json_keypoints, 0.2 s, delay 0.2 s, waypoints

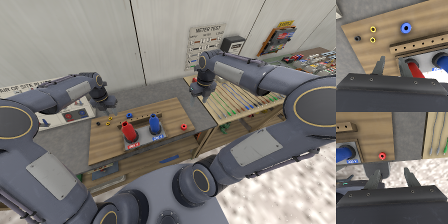R 370 -312 249, 0 0 -100, 0 -100 0, 63. L 523 145 167, 0 0 -100, -31 -95 1, 36. Base. Camera 44 -26 677, 58 -21 -78, -34 -94 0
{"right": {"points": [370.0, -311.9, 368.6, 369.7, -270.7, 248.6, 370.0, -353.3, 248.6]}, "left": {"points": [523.5, 145.7, 286.5, 514.2, 118.4, 166.7, 531.8, 171.9, 166.4]}, "base": [0.0, 0.0, 0.000]}

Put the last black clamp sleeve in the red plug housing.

{"right": {"points": [369.8, -311.7, 368.3, 369.4, -270.6, 248.3, 369.8, -353.1, 248.4]}, "left": {"points": [562.8, 227.0, 246.5, 554.3, 199.7, 126.7, 571.5, 253.3, 126.4]}, "base": [-0.1, -0.1, 0.000]}
